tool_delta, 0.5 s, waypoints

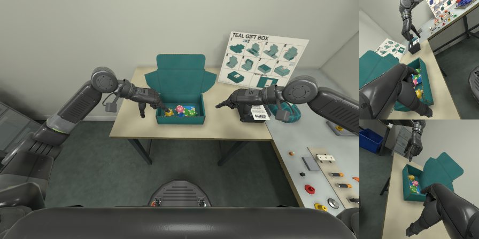R 214 403 318, -15 99 9, -86 -17 49, 70, tips 15 -12 123, 15 104 124, 6 43 76, -10 40 66, -21 40 59. L -103 414 324, 13 99 2, -98 13 -18, 70, tips 15 12 123, 16 -101 125, 6 -43 74, -10 -40 66, -21 -39 59. Base. Head 0 52. Camera 556, 0 82 57, 100 0 0

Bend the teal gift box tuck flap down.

R475525460500497517482t500515501i499489501m500501498l500500500 L491500504501500502481t500484501i499509500m500499500r500500500l500500499 B500500500
